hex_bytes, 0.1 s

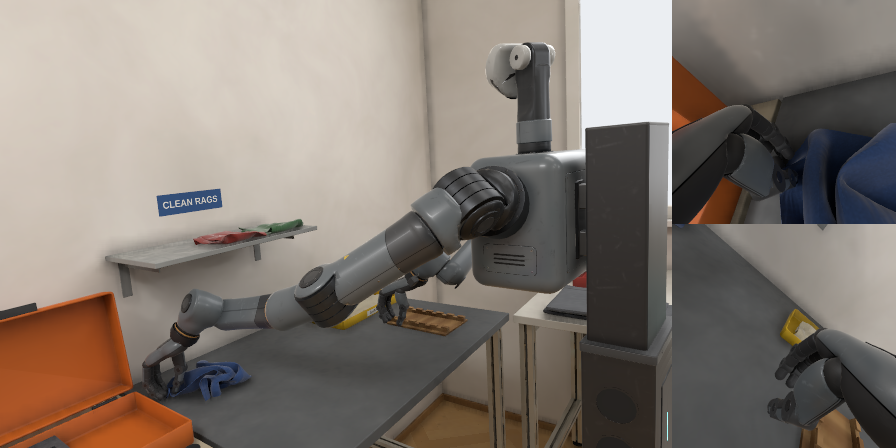R 125 447 1242, -7 99 7, -77 -10 63, 24, tips 17 26 124, 25 67 124, 6 67 124, -14 67 121. L -428 486 1003, 1 100 1, 100 -1 -3, 10, tips 17 -33 123, 25 -63 125, 6 -57 125, -13 -57 121. Base. Camera 502, -1 13 99, 100 8 0

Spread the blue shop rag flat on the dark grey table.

800800800800800800BEC800800800800800800800800800800800800800800800800800800FD58007EF8017FE8167FE800814801802814800800800800
